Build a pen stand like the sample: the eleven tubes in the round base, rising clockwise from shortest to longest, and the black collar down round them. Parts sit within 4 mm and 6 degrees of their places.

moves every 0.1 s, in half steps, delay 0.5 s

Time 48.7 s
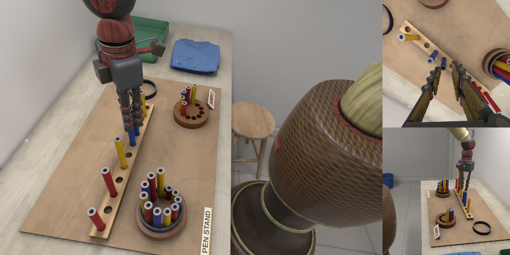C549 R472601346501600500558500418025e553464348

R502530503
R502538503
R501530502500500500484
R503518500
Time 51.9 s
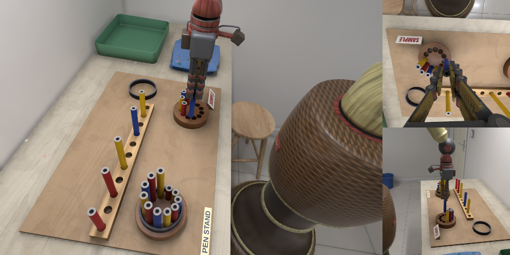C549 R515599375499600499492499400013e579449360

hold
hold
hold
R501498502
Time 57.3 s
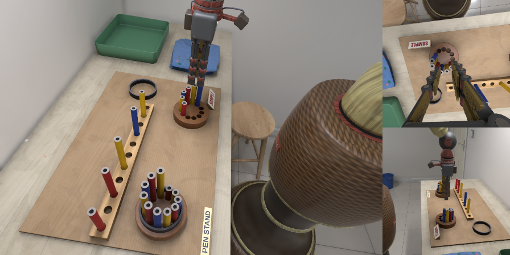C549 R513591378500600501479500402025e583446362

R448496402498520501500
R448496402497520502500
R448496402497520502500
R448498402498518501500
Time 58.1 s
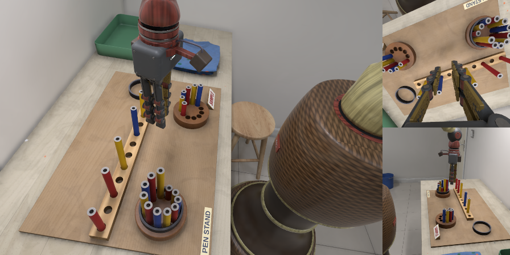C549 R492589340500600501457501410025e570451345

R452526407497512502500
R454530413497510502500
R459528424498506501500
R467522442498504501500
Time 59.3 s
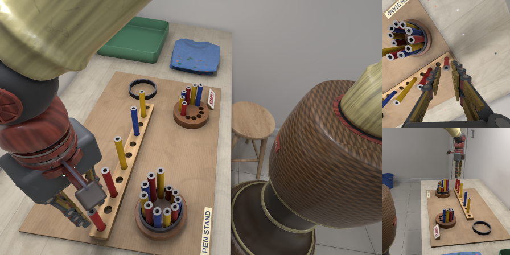C549 R464599291500600501437501422025e548474320

R502538503
R501530502500500500484
R504520502
R501506502
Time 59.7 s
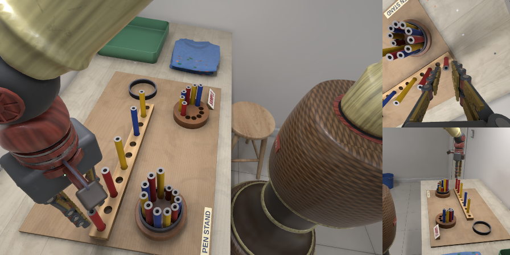C549 R464599291500600500437500422025e548474320

hold
hold
R504496502
hold
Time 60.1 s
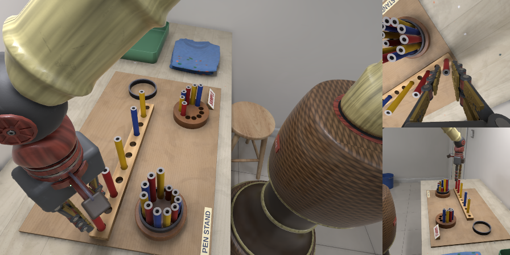C549 R464607291501600500437501422025e545477320

hold
hold
R503484500
R504468502
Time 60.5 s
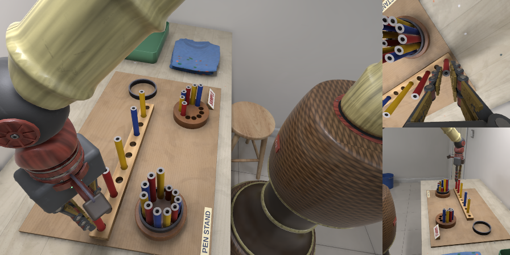C549 R463608291500600500437500422015e545478319

R506446505498500501500
R514438517
R530442540
R545456564
R556472583502502499500
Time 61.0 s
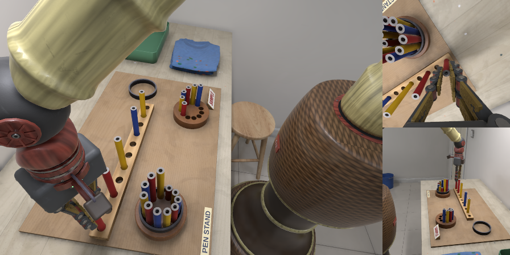C549 R464607291500600500437501422014e545478320

R559480591
R561490594502502499500
R560494592
R561498594500502497500
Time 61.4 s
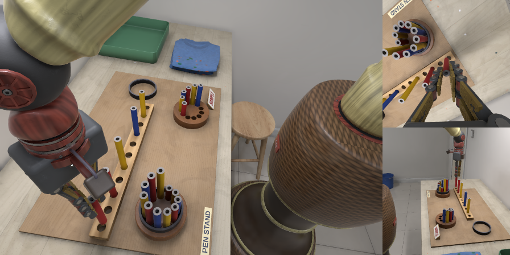C549 R466596294499600500437499422014e551470323

R558500596502504499500
R558502596
R558504596502502499500
R557504595500502500500
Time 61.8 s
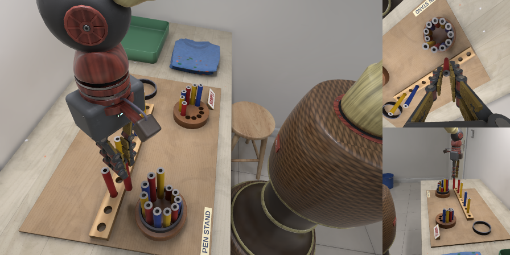C549 R476593309499600500436499423014e560460332

R558506596502504499500
R555506596
R555508596502502499500
R555508596
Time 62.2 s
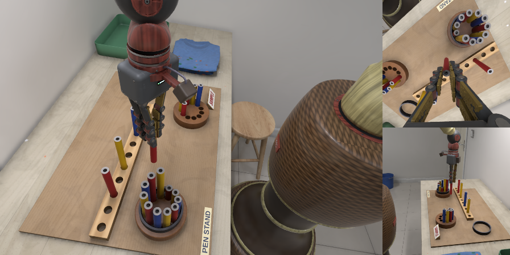C549 R489593329500600500435500424014e567454342

R558508596502502499500
R558508596
R554510594503502500500
R547508584
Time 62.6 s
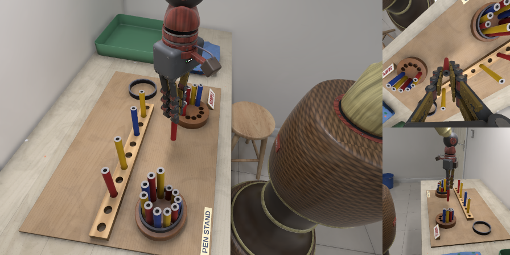C549 R502595350500600499433499426014e574450350

R542506571
R530502550502500499500
R517500532
R508500514
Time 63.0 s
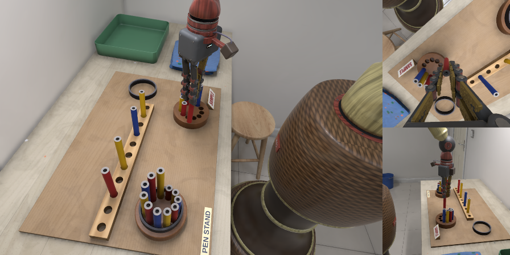C549 R513598370500600499433499426014e579449358

hold
hold
R503496500
hold
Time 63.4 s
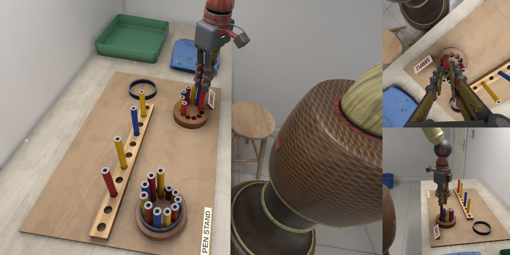C549 R522599384500600499432499427014e583448364

R501498502
R500502503
R500506503
R501508502
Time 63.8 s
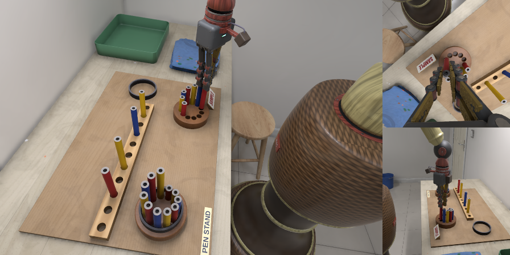C549 R522600386500600500432500427014e583448365

R503508500
R503508500
R503508500
R501508502
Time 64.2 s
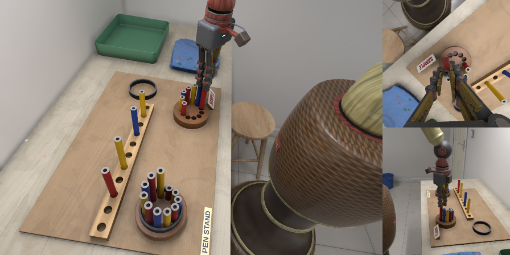C549 R522600386500600500432500427014e582448365

R501508502
R503508500
R503508500
R503508500
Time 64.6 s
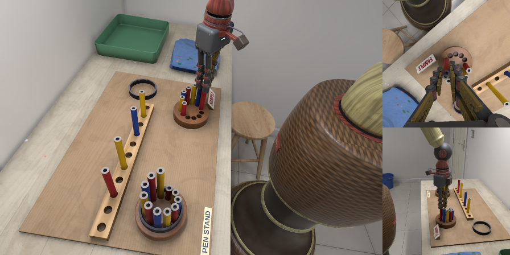C549 R522602386500600500432500427014e581450366

hold
R502500499
hold
hold
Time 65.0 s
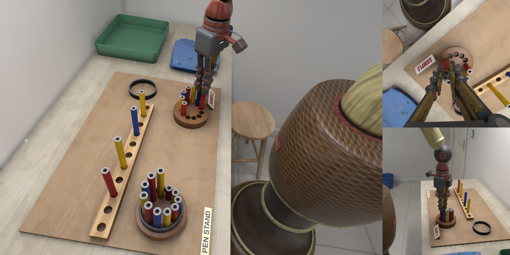C549 R522605387500600500432500427014e579451366

R503496500498500501510
R503496500498500501508
hold
R501498502
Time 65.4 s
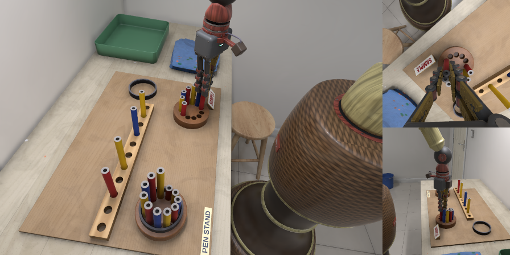C549 R522606386500600500432500427014e578451367

hold
hold
R503494500500500500504
R503484500
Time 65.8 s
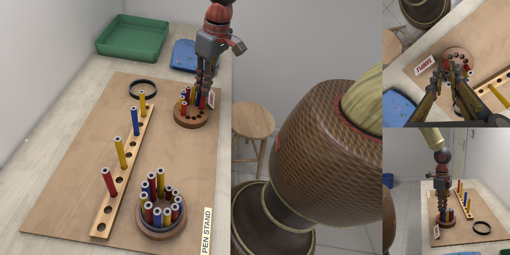C549 R522606386500600500432500427014e578451367

R503470500
R499454498500502500500
R492442499500504500500
R467438494500512500500
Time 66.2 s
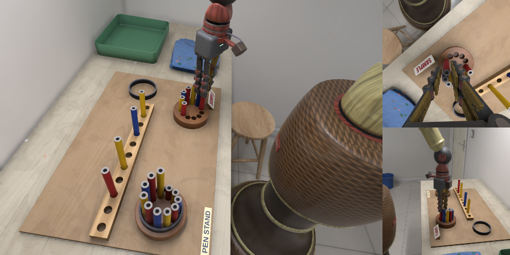C549 R522606386500600500432500427022e578451367

R443444489500520500500
R421464482500526500500
R409482478500532500500
R406502478500534500500
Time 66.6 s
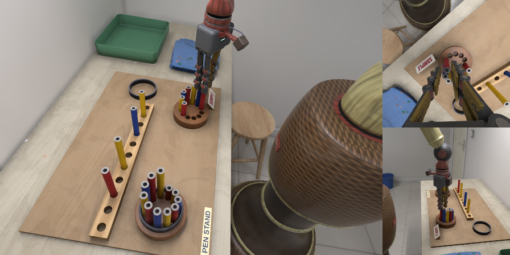C549 R522601386500600500432500427025e582449366

R408514477500536500500
R411522477498534501500
R411522477500530503500
R420518480500522503500
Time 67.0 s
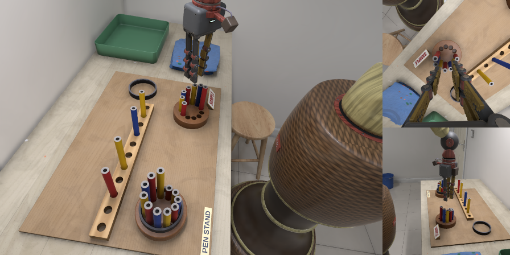C549 R511591384500600500423500436026e582447363

R435514484500514503500
R456508489
R475504493498502501500
R490500497
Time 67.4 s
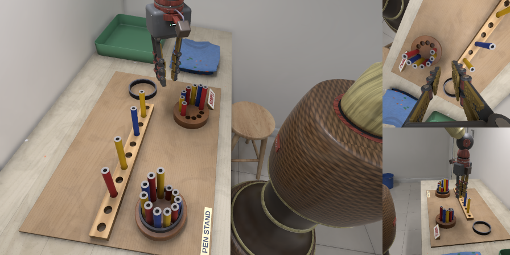C549 R491593380501600500410501457026e567455363

hold
hold
hold
hold
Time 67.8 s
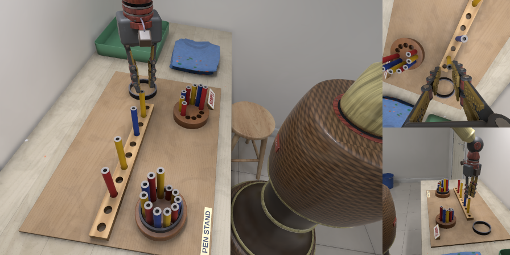C549 R478597376501600500405501468026e557462362

R504514502
R506530501501500502500
R506538501
R504530502500500500484
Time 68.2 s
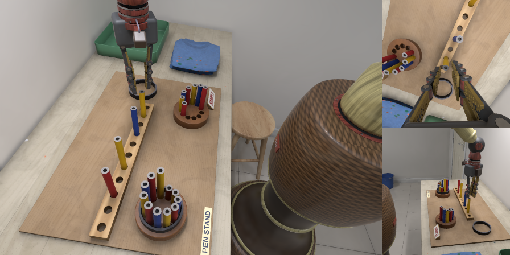C549 R476597375500600500405500468026e556463362

R504520502
R504508502
R503500500
hold
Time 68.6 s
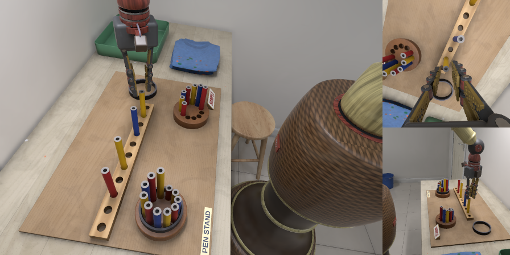C549 R476601375500600500405500468026e555464362

hold
hold
hold
R503498500500500500496
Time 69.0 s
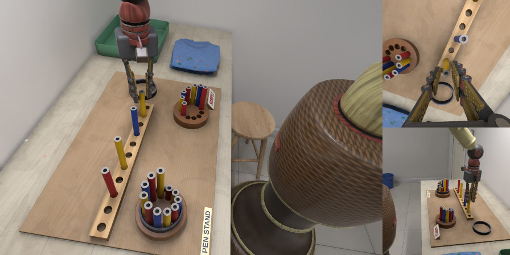C549 R476606375500600500405500468025e553466362

Re487498502
hold
hold
hold
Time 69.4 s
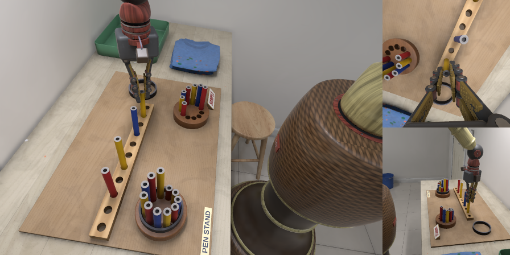C549 R476606375500600500405500468014e553466362

hold
R502484503
R504470502
R507452500
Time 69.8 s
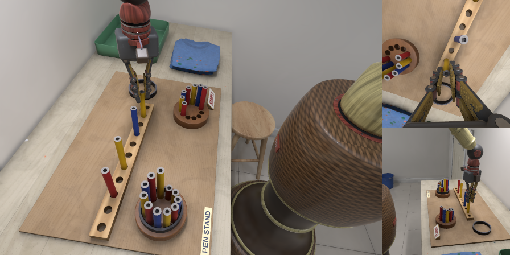C549 R476606375500600500405500468014e552466362

R519444496
R542446487500502500500
R568456479500504500500
R591474473500506500500
R600488476500506500500
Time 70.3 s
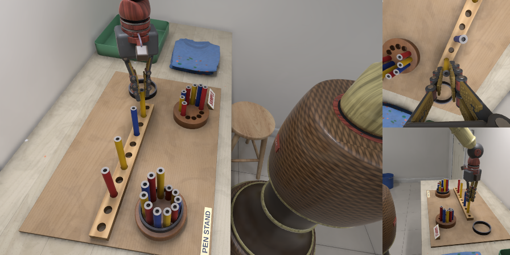C549 R476603375500600500405500468014e553465362

R606504484499506498500
R604512498499506498500
R600518520
R591516539499504498500
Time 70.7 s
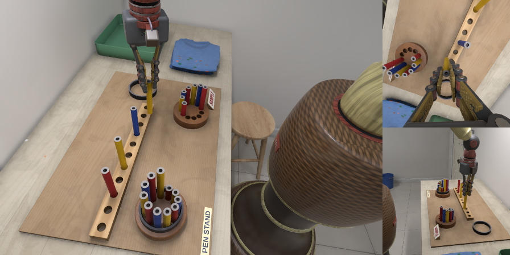C549 R482595373500600500405500469014e563456360

R576512552499504498500
R557506553
R536504541
R521502527
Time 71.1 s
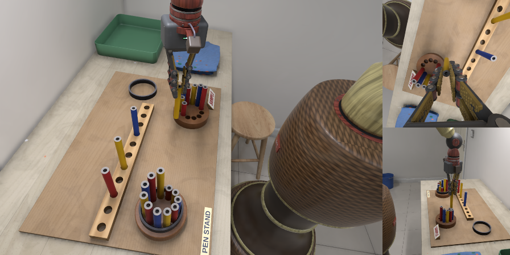C549 R505594369499600500404499473014e576449358

hold
R505498504
hold
hold
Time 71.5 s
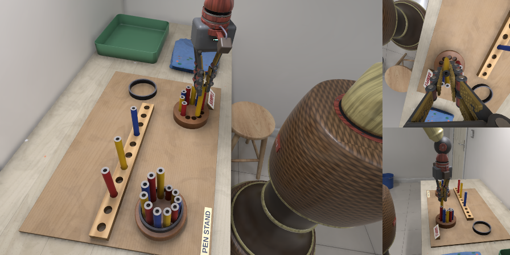C549 R520597378499600499403499475014e584447362

hold
R502498503
R502502503
R504506502
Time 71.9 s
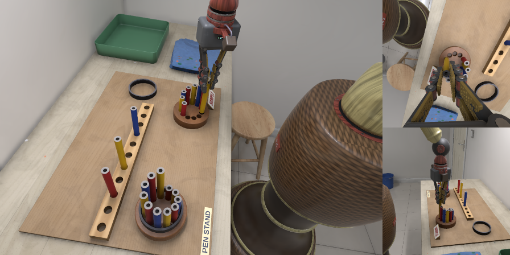C549 R523598381500600500403500475014e584447363

R504508502
R503508500
R503508500
R503508500
R503508500
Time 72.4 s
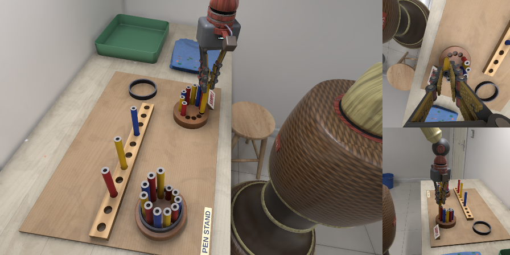C549 R523598381500600500403500475014e584447363

R503508500
R501508502
R501508502
R501508502
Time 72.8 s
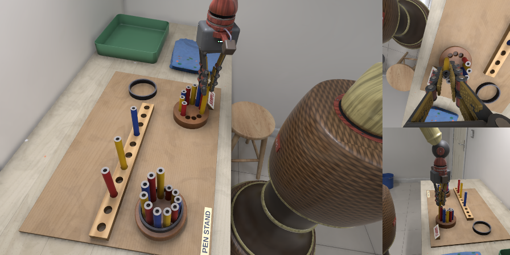C549 R523600381500600500403500475014e583448363

hold
hold
hold
R503498500500500500510
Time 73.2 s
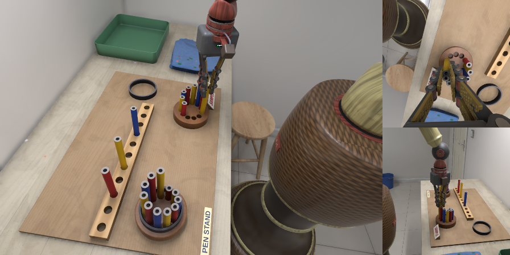C549 R523603381500600500403500475014e581449364

R503498500500500500508
hold
hold
hold
hold
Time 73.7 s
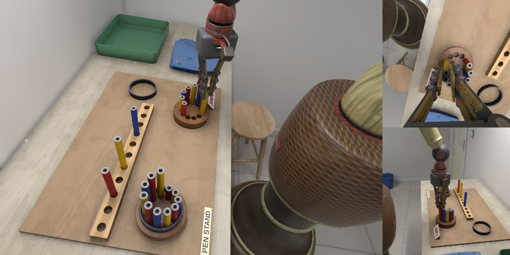C549 R523604381500600500403500475014e580449364

R503494500500500500504
R503482500
R501466502
R496448501501502502500
